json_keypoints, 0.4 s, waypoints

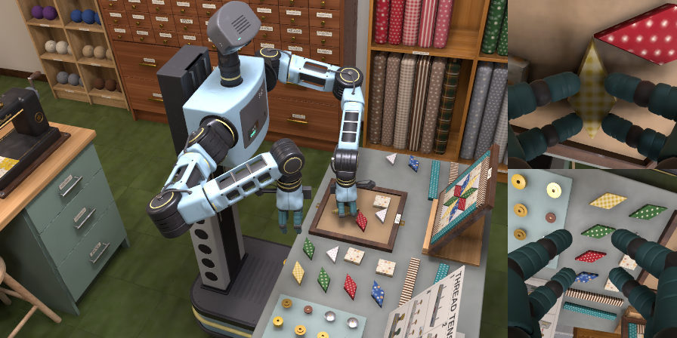R 350 -337 262, 0 0 -100, -27 96 0, 30, tips 19 -23 131, 19 23 131, -19 23 131, -19 -23 131. L 412 -23 16, 0 1 -100, 37 -93 -1, 15, tips 19 15 110, 19 -16 110, -19 -15 110, -19 15 109. Base. Camera 704 -1212 1250, -35 68 -64, 92 38 -10
{"right": {"points": [350.1, -337.1, 382.0, 356.8, -360.7, 261.9, 343.6, -312.7, 262.1], "thumb": [18.6, -23.3, 131.5], "index": [18.6, 22.6, 131.0], "middle": [-18.6, 22.6, 131.0], "ring": [-18.6, -22.9, 131.0]}, "left": {"points": [412.8, -24.0, 135.6, 418.9, -39.4, 15.4, 405.9, -7.1, 15.7], "thumb": [18.5, 15.4, 109.8], "index": [18.6, -15.7, 109.8], "middle": [-18.6, -15.2, 109.8], "ring": [-18.6, 15.2, 109.5]}, "base": [0.0, 0.0, 0.000]}

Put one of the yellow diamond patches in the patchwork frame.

{"right": {"points": [350.1, -336.9, 382.0, 356.8, -360.7, 262.0, 343.5, -312.3, 262.1], "thumb": [18.6, -23.5, 131.5], "index": [18.6, 23.0, 131.1], "middle": [-18.6, 23.0, 131.1], "ring": [-18.6, -23.3, 131.1]}, "left": {"points": [412.6, -23.6, 132.0, 416.2, -32.3, 11.9, 408.7, -13.6, 12.1], "thumb": [18.5, 13.4, 108.8], "index": [18.6, -12.7, 107.8], "middle": [-18.6, -12.2, 107.8], "ring": [-18.6, 12.2, 107.5]}, "base": [-0.1, -0.1, 0.000]}
